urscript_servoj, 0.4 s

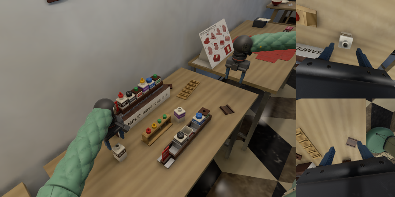R joints 107 68 -101 121 -83 90 -48, 644 -359 183, 0 0 -100, -98 -18 0, 70. L joints 103 60 -106 105 95 -84 -124, 756 377 127, 0 0 -100, -20 98 0, 69. Torso joints 533. Camera 216 522 807, 64 -42 -64, -60 -79 -9
servoj([1.8622, 1.1867, -1.7712, 2.1056, -1.4484, 1.5707, -0.8412]) # right
rq_move(92) # right
servoj([1.8011, 1.0524, -1.8418, 1.8387, 1.6559, -1.4686, -2.1713]) # left
rq_move(94) # left
set_torso([0.533])

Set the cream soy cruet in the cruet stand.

servoj([1.7868, 1.0510, -1.8432, 1.8377, 1.6459, -1.4587, -2.1700]) # left
rq_move(93) # left
